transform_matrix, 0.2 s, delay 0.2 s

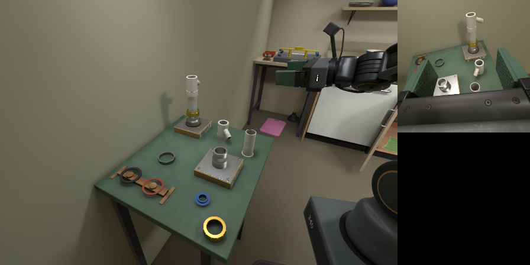R 276 -294 349, 89 -42 -17, -42 -90 4, 94. Camera 404 302 513, 18 -81 -55, -98 -21 -1
matrix: 0.166 -0.424 0.890 0.276 -0.036 -0.905 -0.424 -0.294 0.985 0.038 -0.166 0.349; gripper: 0.094

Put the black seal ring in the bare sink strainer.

matrix: 0.250 -0.200 0.947 0.369 -0.017 -0.979 -0.202 -0.269 0.968 0.035 -0.248 0.308
